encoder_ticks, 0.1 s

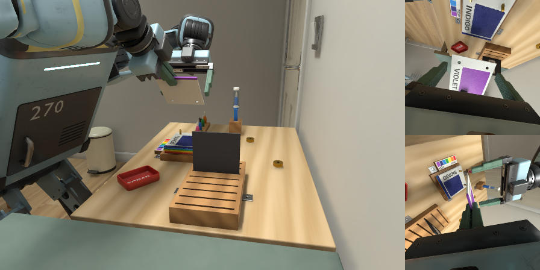R joints 135 30 -87 120 -83 46 -92, 413 63 225, 10 73 -68, -14 68 72, 2. L joints 143 68 -102 133 115 -47 -19, 405 143 184, 15 -69 -70, 98 21 0, 110. Torso joints 357. Base. Camera 755 -526 320, -39 86 -33, 91 40 -2
3584,2395,1056,3417,1105,2566,1004,2,3673,2827,890,3566,3356,1509,1837,110,357,0,0,2048

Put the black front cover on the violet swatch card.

3585,2395,1056,3417,1105,2566,1004,0,3687,2805,856,3565,3343,1534,1850,110,357,0,0,2048
